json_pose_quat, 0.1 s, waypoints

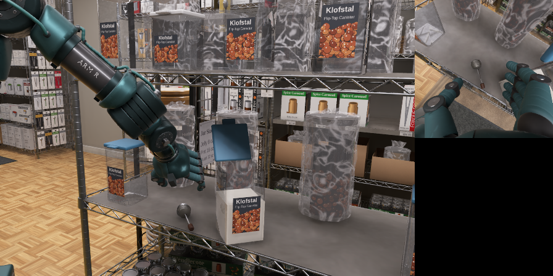R 580 192 160, 40 60 -69, 91 -35 22, 80, tips 0 -50 145, 35 48 147, 12 48 147, -12 48 147, -35 48 147. Camera 343 -676 471, 33 92 -21, 94 -34 1
{"arm": {"position": [0.580, 0.192, 0.160], "rotation": [0.131, -0.735, -0.553, -0.369], "gripper": 0.080, "thumb": [0.000, -0.050, 0.145], "index": [0.035, 0.048, 0.147], "middle": [0.012, 0.048, 0.147], "ring": [-0.012, 0.048, 0.147], "little": [-0.035, 0.048, 0.147]}}

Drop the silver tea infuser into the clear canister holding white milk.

{"arm": {"position": [0.581, 0.229, 0.127], "rotation": [0.101, -0.716, -0.583, -0.369], "thumb": [0.000, -0.051, 0.145], "index": [0.035, 0.048, 0.146], "middle": [0.012, 0.048, 0.146], "ring": [-0.012, 0.048, 0.146], "little": [-0.035, 0.048, 0.146]}}
